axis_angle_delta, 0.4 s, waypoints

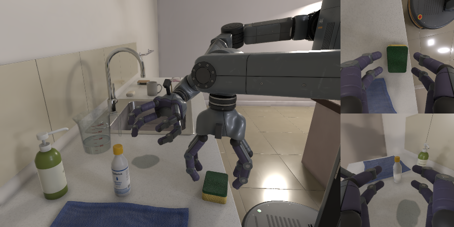R 654 344 130, 28 93 -24, 96 -29 0, 75, tips 22 -47 176, 22 47 176, -22 47 176, -22 -46 176. L 453 397 53, 0 1 -100, -100 7 0, 79, tips 22 49 176, 22 -49 176, -22 -49 176, -22 49 176. Camera 462 858 386, 22 -91 -35, -97 -23 -1

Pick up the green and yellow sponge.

right position: 0.0 0.0 0.0; rotation: -0.58 0.81 -0.11 0.4; gripper: 7.5; thumb: 0.0 -0.1 0.0; index: 0.0 0.0 -0.1; middle: 0.0 0.0 -0.1; ring: 0.0 0.0 0.0
left position: -0.1 -0.1 -2.9; rotation: -0.03 0.02 -1.00 0.5; gripper: 7.9; thumb: -0.1 0.0 0.0; index: 0.0 0.0 0.0; middle: 0.0 0.0 -0.1; ring: 0.0 0.0 -0.1
